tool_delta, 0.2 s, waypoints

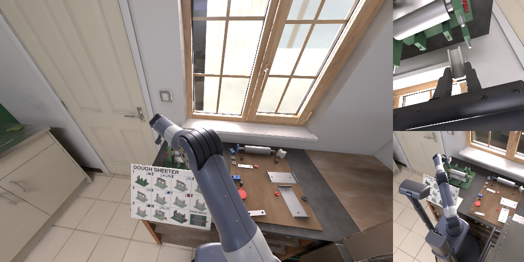R -154 517 648, 10 77 63, -99 1 14, 25. Base. Camera 798, 0 61 79, 100 0 0

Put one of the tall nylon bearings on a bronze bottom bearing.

R520526512494498495488 B500500500
